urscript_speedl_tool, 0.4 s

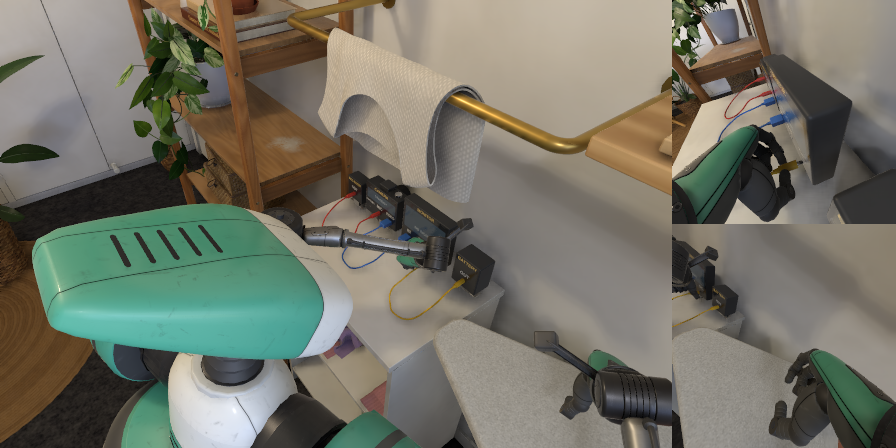R 357 666 361, -11 99 10, 67 0 74, 15, tips 17 25 106, 17 68 108, 7 43 74, -10 40 66, -21 39 59. L 214 833 810, 33 91 23, 58 -1 -82, 1, tips 18 -35 106, 20 -56 108, 6 -45 63, -11 -43 56, -22 -42 51. Base. Camera 868, -1 65 76, 100 2 0

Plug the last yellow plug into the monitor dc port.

speedl(in_tool([0.000, 0.000, 0.000, 0.00, 0.00, 0.00]), a=5) # right
rq_move(215) # right
set_thumb([0.000, 0.000, 0.000]) # right
set_index([0.000, 0.000, 0.000]) # right
set_middle([0.000, 0.000, 0.000]) # right
set_ring([0.000, 0.000, 0.000]) # right
set_little([0.000, 0.000, 0.000]) # right
speedl(in_tool([0.015, -0.001, 0.005, 0.00, 0.00, 0.00]), a=5) # left
rq_move(255) # left
set_thumb([0.002, -0.002, -0.001]) # left
set_index([0.000, 0.000, 0.000]) # left
set_middle([0.000, 0.000, 0.000]) # left
set_ring([0.000, 0.000, 0.000]) # left
set_little([0.000, 0.000, 0.000]) # left
set_base([0.000, 0.000, 0.000])
